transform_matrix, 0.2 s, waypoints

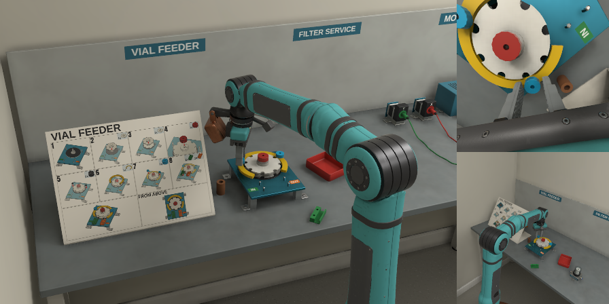R 625 -245 93, 0 0 -100, -44 90 0, 33. Camera -206 934 1012, 51 -68 -53, -79 -61 2
matrix: -0.900 -0.436 0.001 0.625 -0.436 0.900 -0.004 -0.245 0.001 -0.004 -1.000 0.093; gripper: 0.033

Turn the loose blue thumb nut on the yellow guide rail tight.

matrix: -0.805 -0.593 0.001 0.624 -0.593 0.805 -0.003 -0.245 0.001 -0.003 -1.000 0.093; gripper: 0.015
